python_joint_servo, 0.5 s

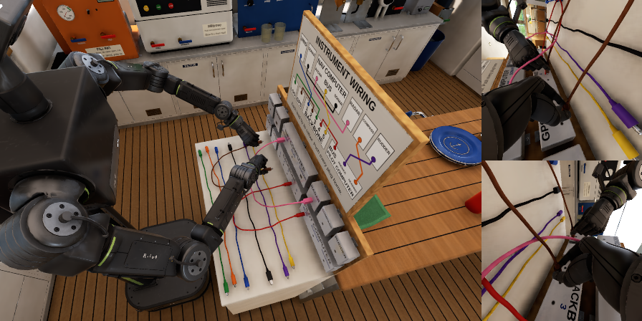R joints 32 9 -56 78 23 -35 -49, 565 69 874, 70 -3 -72, 4 100 -1, 1, tips 13 30 104, 13 50 106, 5 37 53, -8 36 47, -18 35 42. L joints 35 49 -62 84 88 -19 -94, 571 216 868, 69 5 -72, -7 100 0, 2, tips 13 -30 104, 13 -50 106, 6 -38 52, -9 -36 47, -18 -35 43. Torso joints 831. Base. Camera 353 -406 1661, 13 56 -82, 97 -24 -1
right.servo_j([0.555, 0.165, -0.980, 1.355, 0.410, -0.611, -0.862])
right.gripper.move(0.001)
right.move_thumb(0.013, 0.030, 0.104)
right.move_index(0.013, 0.050, 0.106)
right.move_middle(0.005, 0.037, 0.053)
right.move_ring(-0.008, 0.036, 0.047)
right.move_little(-0.018, 0.035, 0.042)
left.servo_j([0.614, 0.861, -1.090, 1.472, 1.541, -0.325, -1.640])
left.gripper.move(0.002)
left.move_thumb(0.013, -0.030, 0.104)
left.move_index(0.013, -0.050, 0.106)
left.move_middle(0.006, -0.038, 0.052)
left.move_ring(-0.009, -0.036, 0.047)
left.move_little(-0.018, -0.035, 0.043)
torso.move(0.831)
base.move(0.000, 0.000, 0.000)

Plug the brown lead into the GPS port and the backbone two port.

right.servo_j([0.629, 0.123, -1.038, 1.197, 0.538, -0.516, -0.948])
right.gripper.move(0.000)
right.move_thumb(0.015, 0.046, 0.098)
right.move_index(0.017, 0.031, 0.098)
right.move_middle(0.005, 0.038, 0.053)
right.move_ring(-0.009, 0.036, 0.046)
right.move_little(-0.018, 0.034, 0.043)
left.servo_j([0.625, 0.808, -1.062, 1.370, 1.758, -0.394, -1.916])
left.gripper.move(0.000)
left.move_thumb(0.015, -0.042, 0.100)
left.move_index(0.015, -0.039, 0.102)
left.move_middle(0.006, -0.038, 0.053)
left.move_little(-0.018, -0.035, 0.042)
